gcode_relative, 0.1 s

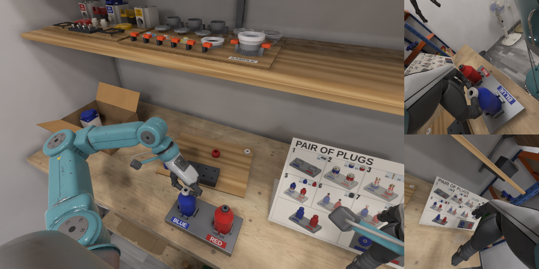R 491 -75 342, 9 11 -99, 99 6 10, 96, tips 15 -12 123, 21 106 124, 4 106 125. L 352 289 134, 0 0 -100, -49 87 0, 12, tips 17 -27 107, 18 -65 108, 7 -44 65. Base. Camera 202 -31 668, 42 64 -65, 84 -55 0

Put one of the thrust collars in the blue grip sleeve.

T2 G91 G1 X0.4 Y0.2 Z-0.3 A0.0 B0.0 C0.0 S11.6
T2 M100 (thumb) 0.0 1.0 0.5
T2 M100 (index) -0.3 -2.7 0.8
